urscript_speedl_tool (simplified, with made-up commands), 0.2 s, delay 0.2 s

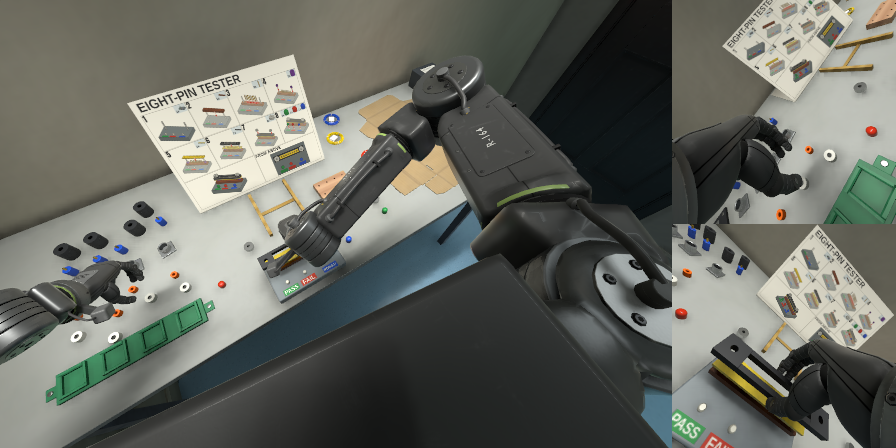R -99 524 255, 0 100 0, -54 0 84, 26, tips 13 19 104, 20 57 105, 5 57 105, -9 35 47, -18 35 43. L -415 498 144, 0 100 0, 21 0 -98, 30, tips 13 -18 105, 20 -61 106, 6 -60 106, -8 -33 55, -18 -33 50. Base. Camera 1434, 0 86 51, 100 0 0

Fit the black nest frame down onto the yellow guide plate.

right: speedl(in_tool([-0.006, 0.012, 0.018, 0.05, 0.03, -0.03]), a=5)
right: rq_move(219)
right: set_thumb([0.000, 0.000, 0.000])
right: set_index([0.000, 0.000, 0.000])
right: set_middle([0.000, 0.000, 0.000])
right: set_ring([0.000, 0.000, 0.000])
right: set_little([0.000, 0.000, 0.000])
left: speedl(in_tool([0.000, 0.000, 0.000, 0.00, 0.00, 0.00]), a=5)
left: rq_move(159)
left: set_thumb([0.000, 0.000, 0.000])
left: set_index([0.000, 0.000, 0.000])
left: set_middle([0.000, 0.000, 0.000])
left: set_ring([0.000, 0.000, 0.000])
left: set_little([0.000, 0.000, 0.000])
set_base([0.000, 0.000, 0.00])
